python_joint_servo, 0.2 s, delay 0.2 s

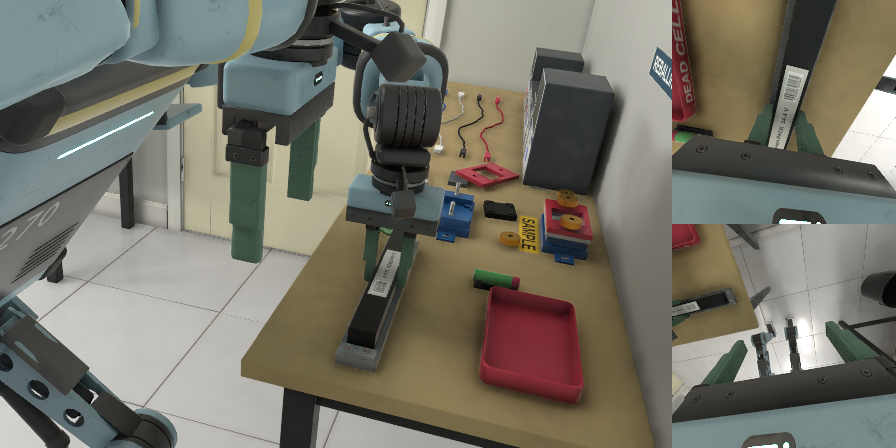R joints 154 36 -86 114 -61 99 -99, 412 -131 235, 0 0 -100, 0 -100 0, 110. L joints 135 42 -101 117 -86 82 -16, 467 167 37, 1 0 -100, -100 0 -1, 31. Torso joints 267. Base. Camera 556 -571 446, -19 88 -42, 96 26 9
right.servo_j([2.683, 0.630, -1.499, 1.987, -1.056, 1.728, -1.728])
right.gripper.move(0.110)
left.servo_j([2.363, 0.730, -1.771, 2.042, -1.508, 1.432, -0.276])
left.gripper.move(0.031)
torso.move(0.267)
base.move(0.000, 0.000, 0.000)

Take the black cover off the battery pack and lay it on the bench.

right.servo_j([2.685, 0.632, -1.498, 1.992, -1.054, 1.728, -1.724])
left.servo_j([2.382, 0.731, -1.754, 2.043, -1.479, 1.455, -0.279])
left.gripper.move(0.000)
